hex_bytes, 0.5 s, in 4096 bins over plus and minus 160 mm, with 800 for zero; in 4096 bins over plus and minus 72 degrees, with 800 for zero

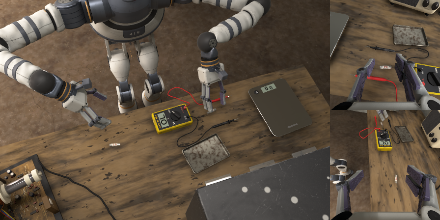R -194 952 476, 67 74 -4, 16 -19 -97, 104. L 199 1023 545, 20 77 -60, -88 -13 -46, 54. Camera 1085, 1 89 45, 100 -1 0

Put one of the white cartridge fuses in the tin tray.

7FA8017FB80080080022978480589180080380F8D6
